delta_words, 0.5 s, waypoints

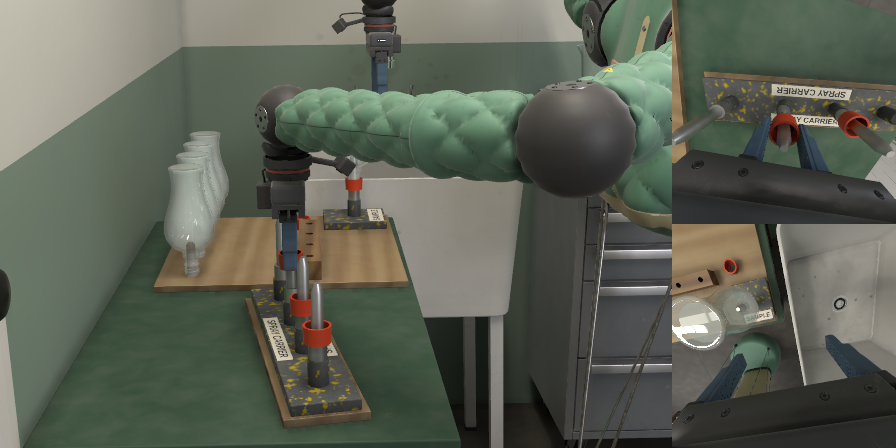R 89 272 2013, 0 100 0, -5 0 100, 110. L -72 423 1320, 0 100 0, 4 0 -100, 36. Base. Camera 553, 0 27 96, 100 1 0

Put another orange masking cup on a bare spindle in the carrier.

R right 0 tipaway 0 L down 30 tipaway 0 close 3 B500499500
